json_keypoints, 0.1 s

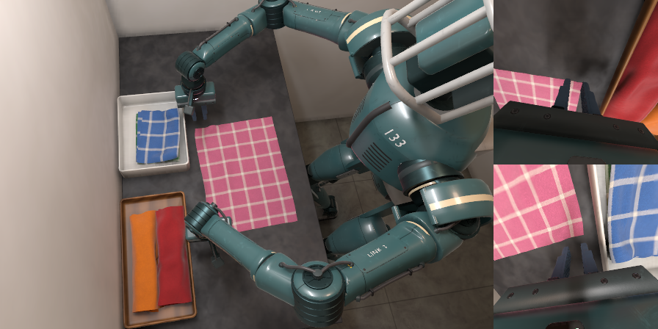R 499 -259 50, -5 11 -99, 100 -1 -5, 21. L 497 122 50, -12 -4 -99, 99 -7 -12, 21. Camera 511 372 1063, -12 -40 -91, -99 15 6
{"right": {"points": [505.1, -272.3, 169.6, 478.5, -259.0, 51.6, 519.5, -259.6, 49.4]}, "left": {"points": [511.7, 127.1, 168.8, 517.2, 120.8, 47.4, 476.8, 123.4, 52.3]}}

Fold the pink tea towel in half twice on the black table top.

{"right": {"points": [501.4, -272.4, 181.2, 474.5, -259.7, 63.0, 517.3, -261.9, 60.8]}, "left": {"points": [506.9, 128.3, 181.7, 516.4, 121.8, 60.4, 474.4, 126.1, 64.3]}}
